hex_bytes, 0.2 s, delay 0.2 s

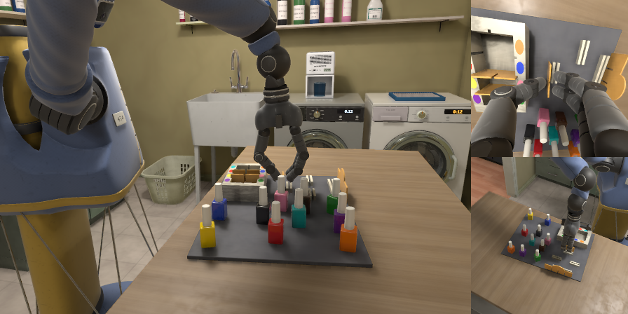R 108 291 820, 9 100 0, 99 -9 -10, 12, tips 0 -18 176, 15 16 178, -15 16 178. Base. Camera 348, -1 29 96, 100 3 0

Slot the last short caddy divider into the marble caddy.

8007F780A800800800EC7800800800800800800800800800800800800
